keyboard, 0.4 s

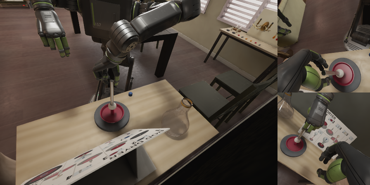R -261 291 471, -1 100 0, 55 1 -84, 19, tips 15 30 124, 24 64 125, 6 64 125, -10 40 66, -21 39 59. L -64 365 402, 19 98 -9, 85 -21 -49, 23, tips 15 -28 125, 24 -66 125, 6 -66 125, -10 -40 66, -22 -40 59. Base. Camera 1379, 10 71 70, 99 -13 0

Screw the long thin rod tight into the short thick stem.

L> d1 f1 q43 x9 thumb 0 -6 0 index 0 5 0 middle 0 5 0
